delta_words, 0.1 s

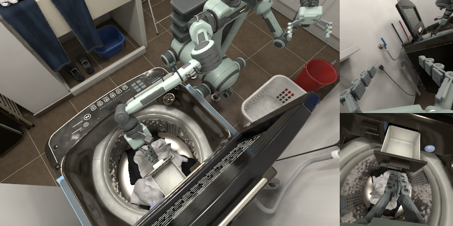R -53 761 125, 42 76 -50, -77 0 -64, 0. L 576 567 583, -28 7 -96, -91 28 29, 116. Camera 1632, 1 92 40, 100 -1 0

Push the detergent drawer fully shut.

R right 19 up 5 near 25 tipnear 1 tipright 1 open 1 L right 0 tipaway 0
